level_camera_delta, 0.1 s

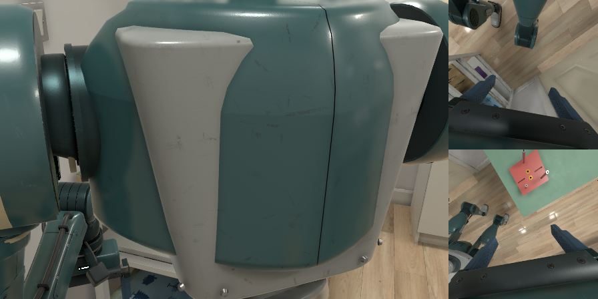R 213 186 850, 1 100 0, 59 0 81, 110. L -220 536 568, 0 100 0, -94 0 -34, 110. Base. Camera 1310, 1 39 92, 100 -1 0

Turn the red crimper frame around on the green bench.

R500500500 L500500500 B492465529
